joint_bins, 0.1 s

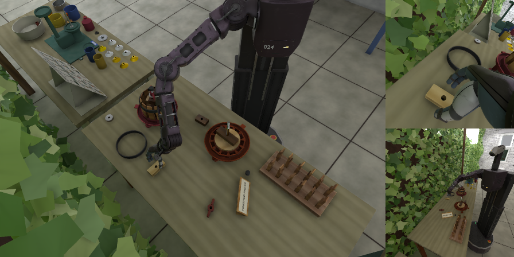R joints 55 55 -97 66 51 -65 166, 447 -478 69, 36 -6 -93, -57 -80 -17, 53, tips 13 6 105, 20 72 105, 5 72 105, -8 33 55, -18 33 50. Torso joints 807. Base. Camera 916 -205 1082, -54 -10 -83, -9 99 -7

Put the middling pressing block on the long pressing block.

127 127 128 125 128 129 128 169 128 128 128 128 128 128 128 128 128 128 128 128 128 128 128 128 128 128 128
